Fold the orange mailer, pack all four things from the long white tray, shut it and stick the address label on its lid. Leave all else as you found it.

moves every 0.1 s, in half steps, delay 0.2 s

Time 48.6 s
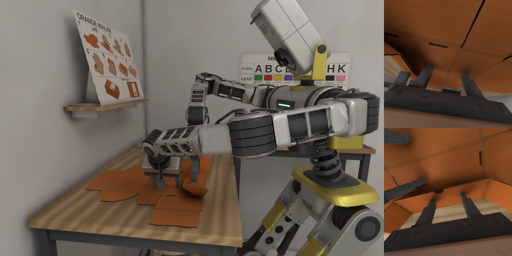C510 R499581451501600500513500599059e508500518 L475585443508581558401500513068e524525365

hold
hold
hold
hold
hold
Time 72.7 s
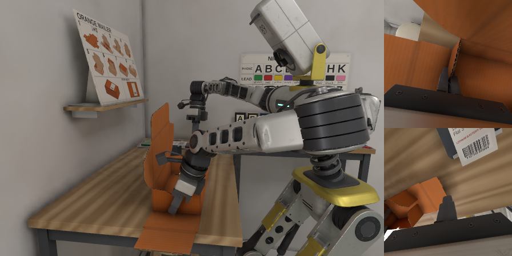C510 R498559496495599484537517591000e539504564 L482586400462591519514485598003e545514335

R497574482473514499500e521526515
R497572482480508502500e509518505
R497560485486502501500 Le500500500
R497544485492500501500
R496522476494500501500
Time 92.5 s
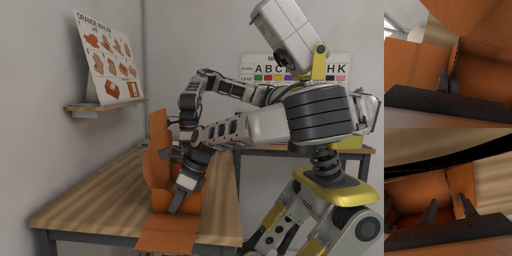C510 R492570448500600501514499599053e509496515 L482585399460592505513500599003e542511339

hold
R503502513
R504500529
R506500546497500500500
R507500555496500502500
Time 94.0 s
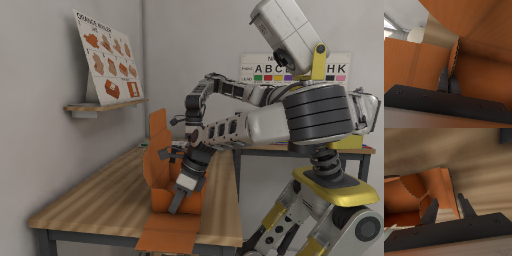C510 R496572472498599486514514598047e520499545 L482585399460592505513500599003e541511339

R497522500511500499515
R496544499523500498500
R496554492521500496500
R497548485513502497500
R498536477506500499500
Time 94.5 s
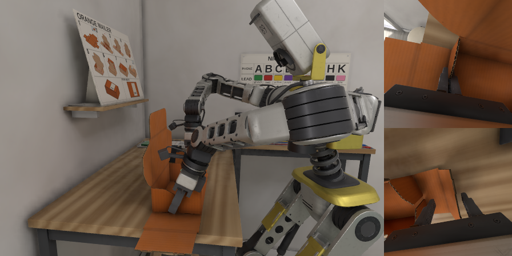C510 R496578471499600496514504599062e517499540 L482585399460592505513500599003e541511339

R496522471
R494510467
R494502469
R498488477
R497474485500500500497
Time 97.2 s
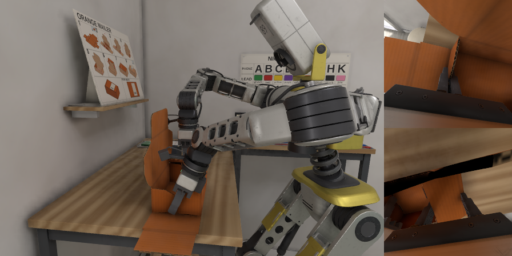C510 R492568445500600501514499599059e509496512 L482585398460591505513500599003e542512338

R496476479445500507500
R499474489444500509500e524530591
R498474499444500509500e531536592
R501480506448500507500e536536586
R501496514468500505500e527534558
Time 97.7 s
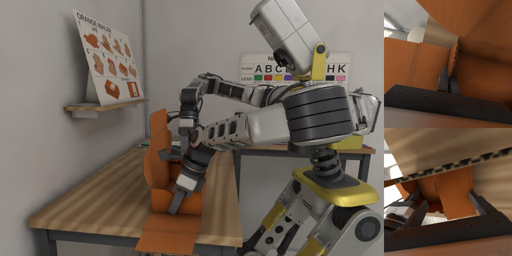C510 R491562441494592462513539591098e512501531 L482585398461592505513500599003e541511339

R502514520489500501462e516522531
R502524520507500498500
R502526517518500497464
R500518510535500495500
R500518503550500492500
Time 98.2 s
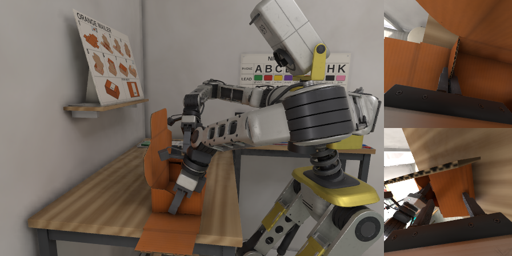C510 R491562445492581442512558580060e518507544 L482585399460592505513500599003e541511339

R500518503556500491500
R502518510552500493525
R501516514532500495500
R501516511511500499527
R499522504496500502500
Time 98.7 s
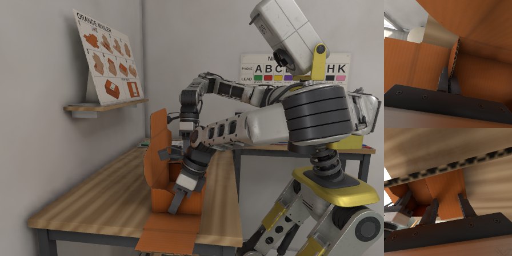C510 R492566447497598479514521597047e511498526 L482585399461592505513500599003e541511339

R498526499490500502500
R497526497492500501500
hold
hold
R498518493
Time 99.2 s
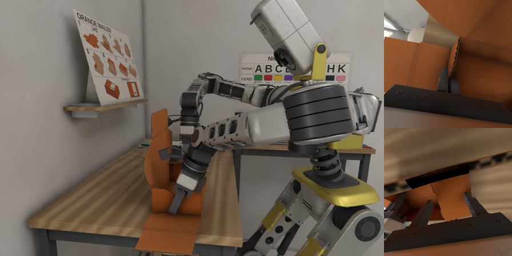C510 R492569448497598481514519597075e511500527 L482585399460592505513500599003e541511339

hold
hold
R497506503492498501500e506500518
R499496514486496501500
R500488523476498504500
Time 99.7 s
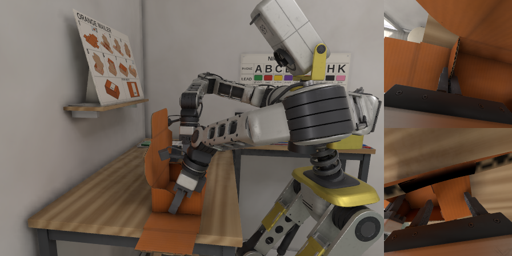C510 R492569448497598482514518597075e511499526 L482585399460592505513500599003e541511339

R503486528471500504516
R504492534468500505500
R505498538468500505518
R505508535468500505500
R503516528472500503500
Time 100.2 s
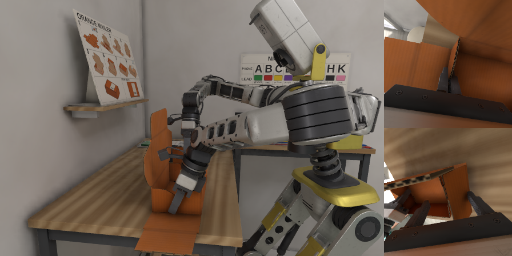C510 R492567455495593463512537592090e518503542 L482585399461592505513500599003e541511339

R500522516480500502500
R500522503487500503500
R501516498494500501500
R500506500
hold
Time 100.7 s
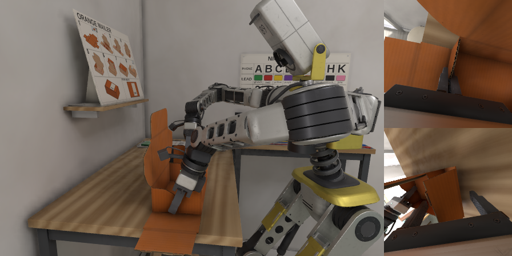C510 R493571461492582444511557582100e527511556 L482585399461592505513500599003e541511339

hold
R496500476497500500500
R494498457494498501500
R494488457492498501500
R495476468489500501500
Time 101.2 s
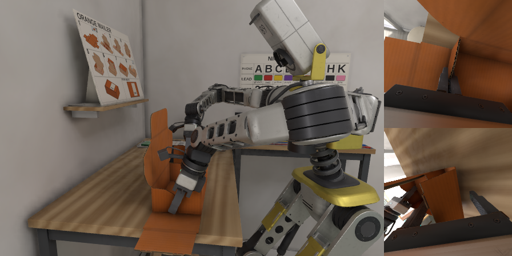C510 R493571459492582443511558581100e526512555 L482585399461592505513500599003e541511339

R497470472485502503500e497496495
R496472471482500503500e498500499
R497478469483500502500e497504497
R496484471484500500500e493508492
R496488473486500501500
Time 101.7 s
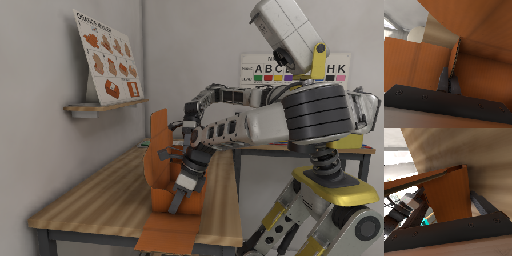C510 R492566449491574434509567574101e523512551 L482585399461592505513500599003e541511339

R496492479489500501500
R500500490494500501500
R501504498497500500486
R502510507
R502510507499500502482
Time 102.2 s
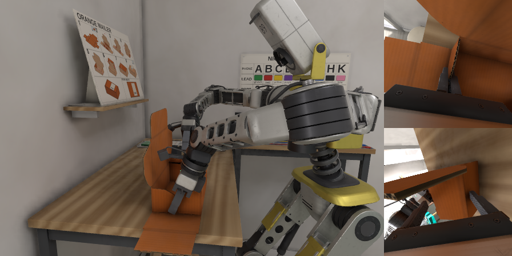C510 R491563444491567427509574567101e522514550 L482585399461592505513500599003e541511339

R501512508503500500500
R499510504506500499500
R499506502506500499500
R500502500
hold
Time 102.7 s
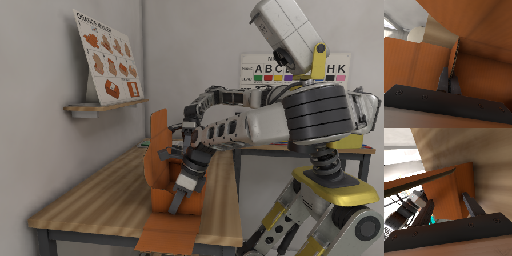C510 R491566446491569428509573568070e522514551 L482585399461592505513500599003e541511339

hold
R500500500
hold
R503500500
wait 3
R498506496523500498496 L500502500
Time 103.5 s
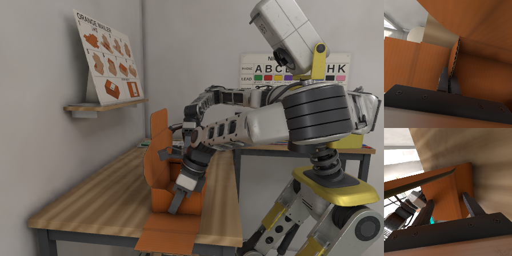C510 R491566446491570429509572569070e522514551 L482585399461592505513500599003e541511339

R499514494546500494492 L500504500
R498516493558500493500 L501506498
R498516496556500494496e457444406 L501508498
R500516500552500493500 L500510500
R499518502549502496495
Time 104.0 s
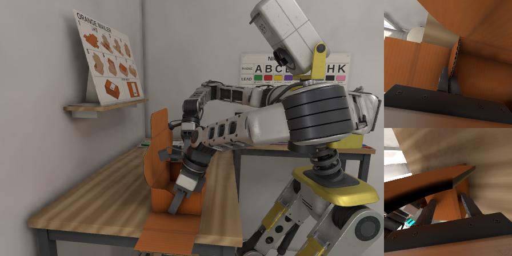C510 R491568445494586450511551585062e516507540 L482585399460592506513500599003e541511339

R494530508542504511500 L500512500500500497500
R487538510536504529482
R483540515531504541500
R480540512525504546485
R480538522521504548500
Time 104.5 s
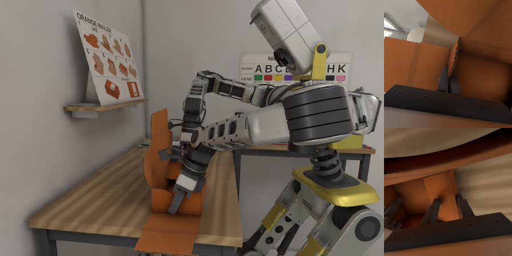C510 R490574447487599490512512599038e510497519 L482585399460592505513500599003e541512339

R482530522518502545487
R491522521514502530500
R492524519510504513490
R495526519509506502490
R493526518508506499490
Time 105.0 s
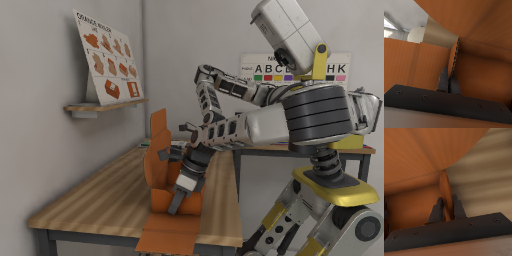C510 R487579449450587505511501599023e509493507 L482585399460592505512500599003e541512339

hold
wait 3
R495538519510506498507e495514481
R495550519
R495558519510504498507
R497552516
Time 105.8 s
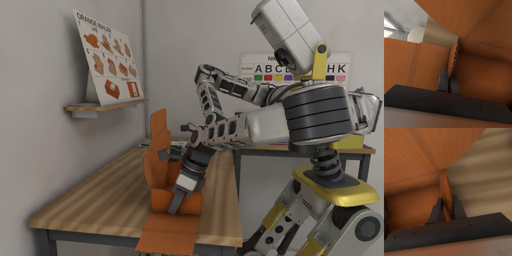C510 R487580449448585505512501599024e509492506 L482585399461592505513500599003e541512339

R497542516
hold
R497534516
R497534516
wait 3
R497516507508504499510
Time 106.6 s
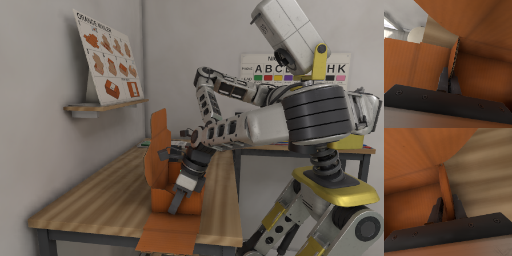C510 R487584449449586506512501599024e508495505 L482585399461592505513500599003e541512339

R496498499508504499514
R493492492
R494490488
R499494494497500500500
R500496503494498501487
R500498510494498501500
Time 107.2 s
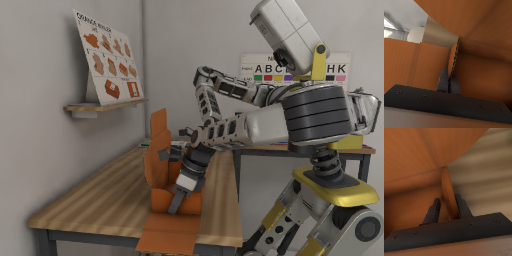C510 R486582448449586509513497599038e508494502 L482585399461592505513500599003e541512339

R500500510494500501485
R500500513
R500502513501500498490
R500502510503500500491
R501502506503500500492
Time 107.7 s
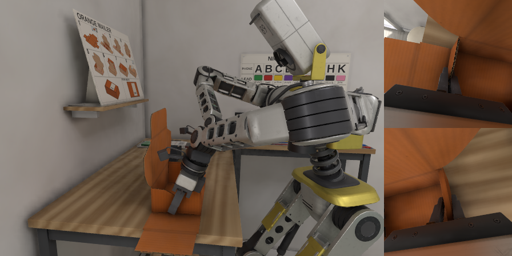C510 R486581450449586504512503599017e509494507 L482585399461592505513500599003e541512339

R500502503503500500494
R499502502503502500494
R499502502501502498495
R499500502500500500495
hold
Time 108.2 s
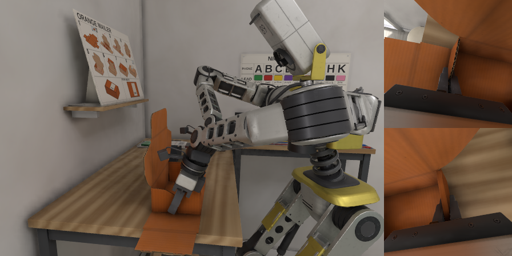C510 R487581451449586505512502599010e509494507 L482585399461592505513500599003e541511339

hold
R498500499
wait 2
R499514502503502500507
R499528502507504498500
R499536502507504498500
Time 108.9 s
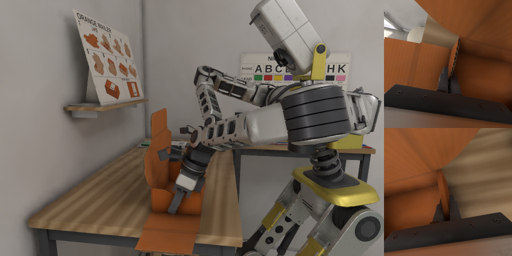C510 R487582451449586506512501599009e509494507 L482585399461592505513500599003e541511339

R499536502504502498507
R499534502
R499532502
hold
R496530502505502504510
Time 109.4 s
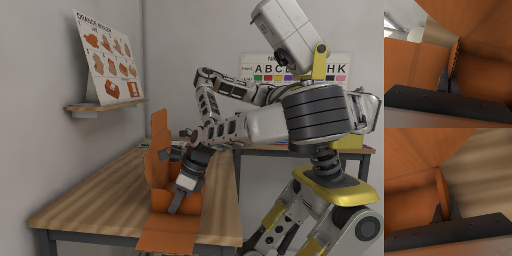C510 R487584451451587507513499599010e508495506 L482585399461592505513500599003e541512339

R496530502505502504505
R496528502
hold
hold
hold
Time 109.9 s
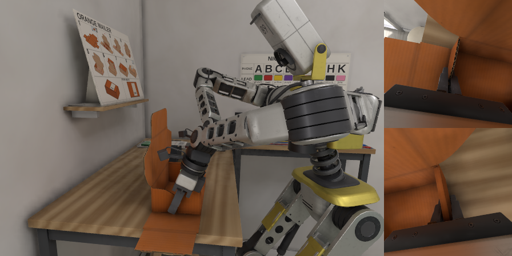C510 R487585451452587507513499599015e508496506 L482585399461592505513500599003e541512339

R497494500503502500500 L503504497501500498511
R498468499501502493500 L504494498500500497500
R497464497500500497500 L514468496499500492500
R500482500499500502485 L518438497498502483500
Re503490497 L515416497496500476500
L510404498498498470505
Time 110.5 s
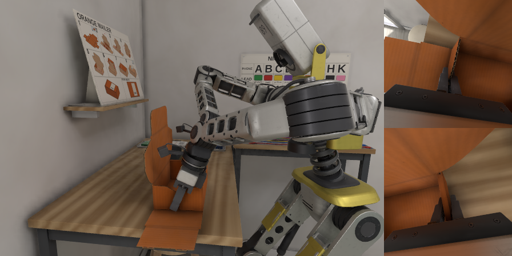C510 R487580451456590507513498599014e509493508 L484581398465593504513500599003e542510339

R500502500 L502416478506486464500
L494436459516474461493
L492458450519468464500
R499500502 L488476452520470470500
R494500521 L476508465519476480500
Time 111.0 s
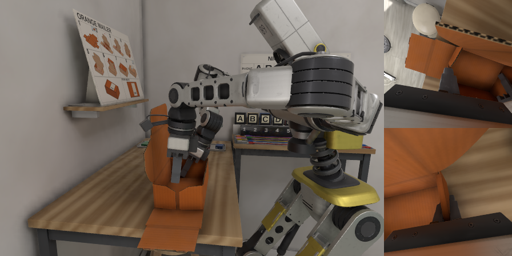C510 R487580451455589507513498599009e509492508 L485561392492599508499492600000e542501340

R489500542 L462536480520484491500
R485500560 L450558488523486493500
R481500567 L446566487526486493500
R482500570 L459570493522488495500e479544516
R483500571500502500500e517524578 L479570501517494498500e488538511
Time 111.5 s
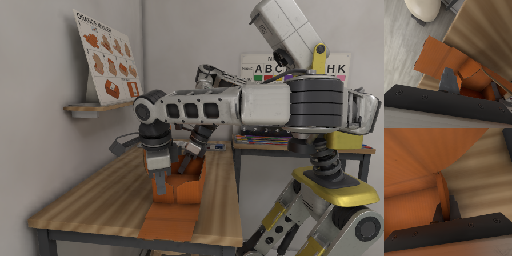C510 R484579461455589507513499599009e511491516 L476567385505596528479474594000e540508341

R482500573e521540589 L494560508511498499500
R482502570e526536583 L498548509508500499500
R483500559494500501500e532522572 L501528506504500501500
R490500544486500501500e535526567
R496500527482502503500e535534565
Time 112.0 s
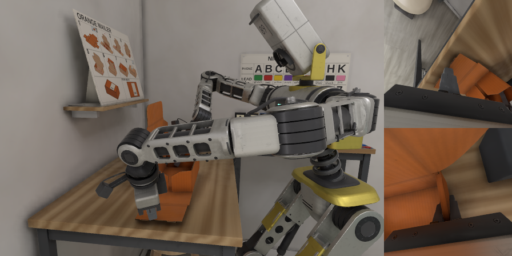C510 R480580480455589507514499599009e516497537 L471583386506591540474463589000e536518344

R499500514482502503500
R500500503487500503500
hold
R500500500
hold
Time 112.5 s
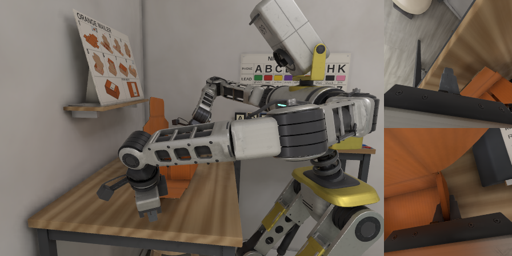C510 R479580485453588496514512598009e524503550 L472583386505591540474463589000e536519344

R500500500498500499500 L500500503
L503500518503500500500
L509498533506500499500
L511498540
R500500500502500501500 L511494540504500498500
R498506499508500499500 L508476540503500500500
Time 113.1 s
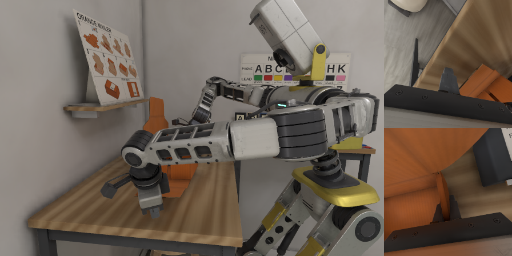C510 R479580485454589495514512598009e524503551 L473583391506591542474461588000e536519344

R499510494513500497500 L507454539502502501500
R500510490515500497500 L504444542500506503500
R501512493517500498500 L506444541502510504500
R500508497511500499500 L506448543499516507500
R500504500506500499510 L505452545498520509500
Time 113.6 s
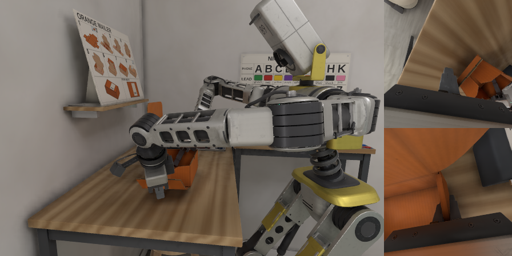C510 R479582484455589504514502599009e520502546 L475573401506590543477459588000e536516345

R499500502503500500503 L504456552497522510500e483472525
R500500500 L504462552493522512500e483468527
L506470556490526512500
L506476559487526513500
L505484563482520509500
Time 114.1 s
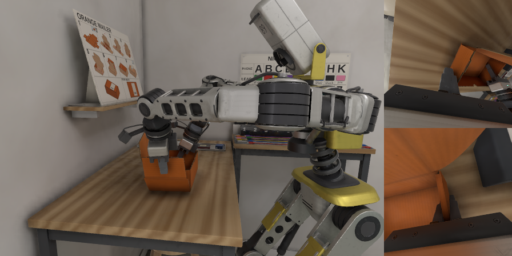C510 R479582484455589507513499599009e518502543 L476562414505592539498462592000e532509350

R500500500500500500488 L507494565479512506540
L508514560481506505540
L507532552485502503540
L504550534493500502540
L501562514
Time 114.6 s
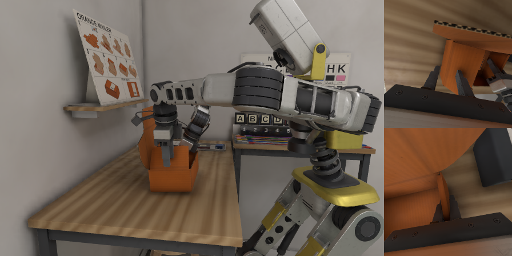C510 R479582484455589507513499599009e518502543 L478561430503598522513478597052e525503363

L502546501
hold
hold
hold
L500502500
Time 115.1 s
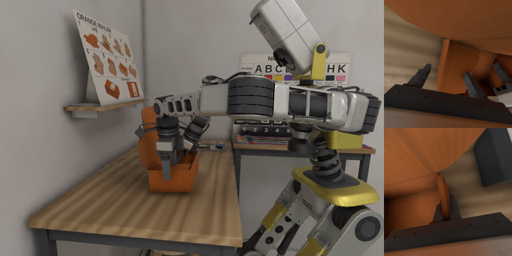C510 R479582484455589507514499599009e518502543 L478570433502598521513479597079e523507367

R502502501502500504500 L500508503497500503500
R502504501502500510500 L502516507492500509489e499490507
R503504500503500513500 L501524514488500521500e498482512
R503504500502500510500 L496528517486498530482
R503502500501500506500 L490530512488496537500
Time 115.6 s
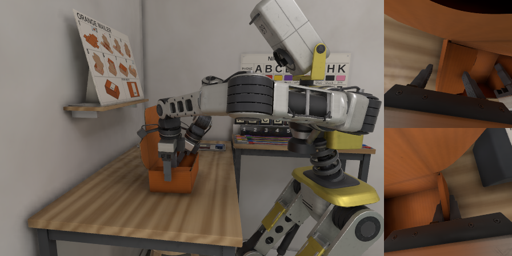C510 R479583484450586508514499599009e518503543 L479572434498598517514483598068e523507368

L485532503490496538493
L484532497491496539500
L485530496494498539491
L486520491498498534500
L489512491503500528490
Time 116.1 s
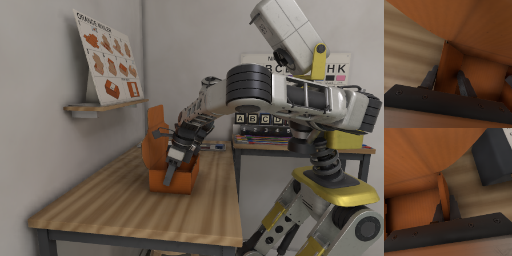C510 R479583484448585509515499599009e518503542 L475580435464593506514498599041e523502370

L492504488505500517486
R500500497 L496502489503500505490
L497502487502500501490
L497502487500500500490
L496502489497498500490
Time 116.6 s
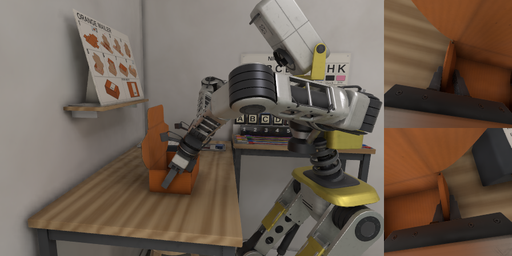C510 R479583484448585508515499599009e518503542 L474581433449586510515498599025e524503367

L496502492496498499490
L498502493496498499490
L497502495496500499490
L497504495496500499490
L498504496496498502491
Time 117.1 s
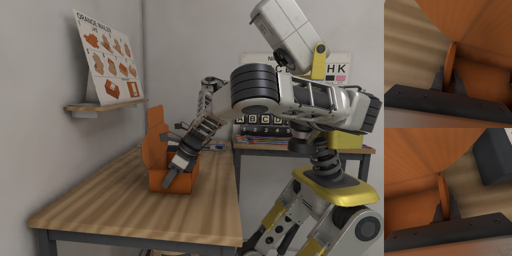C510 R479583483448585508514499599009e517503542 L474581432449586510514497599019e524503366

L498504496497498500491
L498504496496500499492
L498504499496500499492
L498504499496500499493
L498504499496500499518
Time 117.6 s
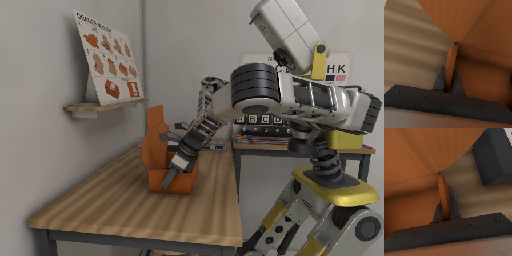C510 R479583483448585508515499599009e517503542 L474581432449586510515497599015e525503365

L499508507492498501500
L501506511487496503500
L503504513489496501500
L501504508496498499496
L499500502506500499500
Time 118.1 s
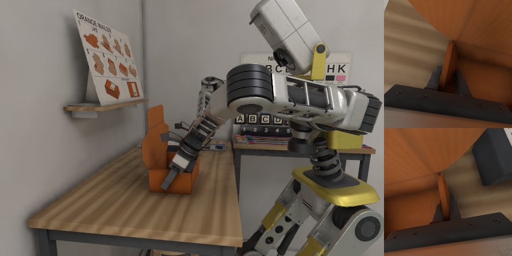C510 R479583484448585508514499599009e518503542 L474582433448585504513504599033e523503369

L500498497511504499490
L499496489510502498490
L499494489507502498490
L498494493504502501490
L500496497502500501492
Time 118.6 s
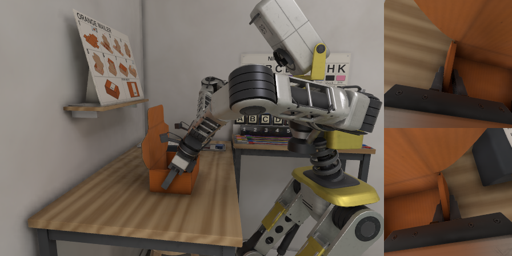C510 R479583484448585508514499599009e518503542 L474582432450586509514498599017e524503367

L500498500500500500493
L499498502500500500495
L499498502500500500495
L499498502500500500495
hold
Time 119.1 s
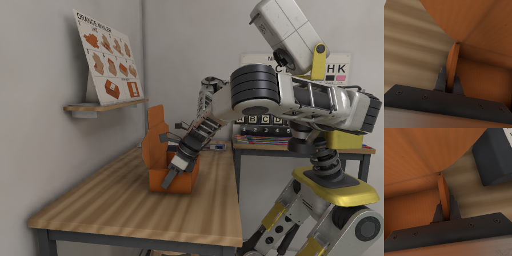C510 R479583484447585508515499599009e518503542 L473582431449586510515497599010e525503365

hold
L500514500497498500507
L501528498492496501500
R498500499502498501500 L501534498492496501507
L503534500e492510519
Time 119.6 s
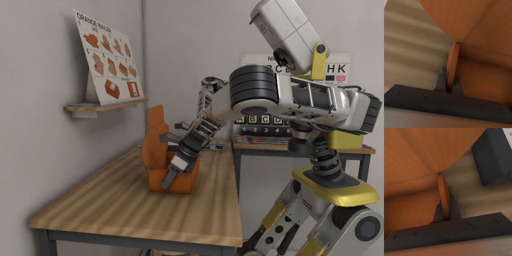C510 R479583484448585509515499599009e518503542 L473582431449585508514500599010e524503366

L503532500496498499500e493512515
L501532498e494514511
hold
L501530498496498502510
L501530498496498502505
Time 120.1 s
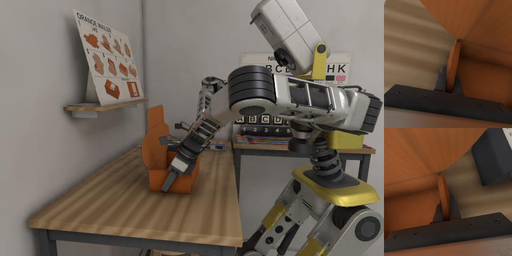C510 R479583484448585509515499599009e517503542 L473584431449586506514501599010e523504368

hold
L500528500
hold
hold
L500502500499496504505
R497500497 L497478500
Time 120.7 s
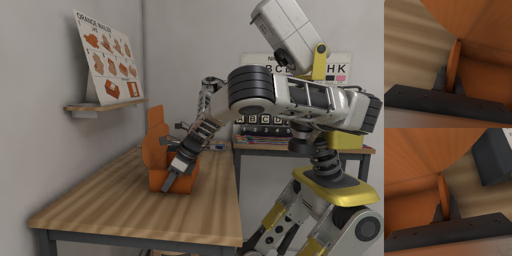C510 R479583484448585509515499599009e517503542 L474585431450587505514502599015e523504369

R487500500502498501500 L487476500
R476500504502496501500 L483486502499496504500
R481502505 L487498500
R492500504502500501517 L494500501499498502506
R499496502
